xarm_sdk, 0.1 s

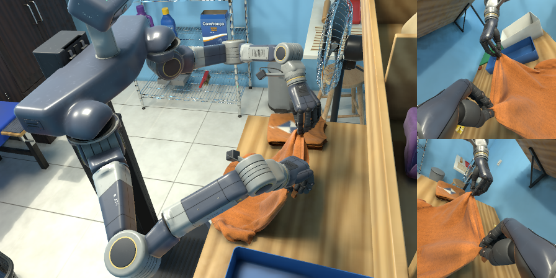R 547 -110 211, 10 18 -98, 47 86 20, 0, tips 14 41 125, 22 52 126, 3 50 126, -12 47 122, -28 49 109. L 545 124 211, 9 -18 -98, -48 85 -20, 0, tips 16 -39 125, 22 -53 126, 7 -50 126, -13 -47 122, -28 -49 109. Base. Camera 605 -729 922, -30 70 -65, 95 30 -12
right.set_servo_cartesian([547.3, -110.4, 211.0, 168.2, 0.0, 151.4])
right.set_gripper_position(0)
right.move_thumb(13.9, 40.8, 124.7)
right.move_index(22.2, 51.6, 126.1)
right.move_middle(3.4, 50.4, 125.6)
right.move_ring(-12.3, 47.3, 121.9)
right.move_little(-27.9, 49.1, 109.1)
left.set_servo_cartesian([544.8, 124.0, 210.7, -168.5, -0.3, -150.7])
left.set_gripper_position(0)
left.move_thumb(16.4, -39.3, 124.8)
left.move_index(21.9, -52.6, 126.2)
left.move_middle(6.6, -50.2, 125.8)
left.move_ring(-12.6, -46.7, 121.5)
left.move_little(-27.6, -48.5, 108.9)
base.move(0.0, 0.0, 0.0)

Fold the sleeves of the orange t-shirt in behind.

right.set_servo_cartesian([564.6, -110.6, 194.9, 168.7, 0.1, 150.4])
right.move_thumb(20.8, 79.7, 102.3)
right.move_index(18.2, 27.4, 113.6)
right.move_middle(4.9, 38.6, 119.3)
right.move_ring(-12.3, 47.7, 121.8)
right.move_little(-27.8, 49.0, 109.1)
left.set_servo_cartesian([562.2, 124.3, 194.8, -168.9, 0.0, -149.7])
left.move_thumb(20.8, -79.5, 102.0)
left.move_index(18.5, -28.6, 114.2)
left.move_middle(5.1, -38.5, 119.4)
left.move_ring(-12.6, -46.6, 121.5)
left.move_little(-27.5, -48.5, 108.9)
base.move(-0.1, 0.0, 0.0)
